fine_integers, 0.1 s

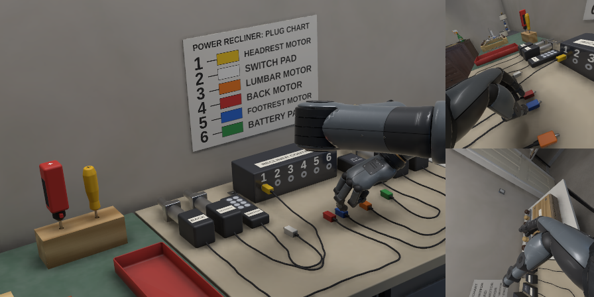R 486 -18 384, 55 83 7, 79 -49 -37, 96, tips 17 -13 122, 29 106 123, 6 107 125, -18 107 121. L 409 460 48, 21 31 -93, 68 -73 -9, 19, tips 17 -29 123, 25 -65 125, 6 -65 124, -13 -40 66. Camera -1032 382 754, 90 23 -36, 23 -97 -7
48595,-1819,38373,-16028,-4974,-13994,9600,1683,-1268,12194,2906,10596,12350,560,10700,12461,-1797,10678,12108,40861,46025,4837,-26935,-10322,-4673,1942,1688,-2882,12329,2514,-6496,12483,560,-6452,12430,-1309,-4003,6632

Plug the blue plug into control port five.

48621,-1809,38363,-16018,-4993,-13974,9600,1682,-1267,12195,2905,10593,12351,560,10697,12462,-1797,10676,12109,42177,47067,4097,-27150,-10524,-4121,1929,1616,-2872,12323,2489,-6534,12483,560,-6459,12427,-1315,-4002,6643
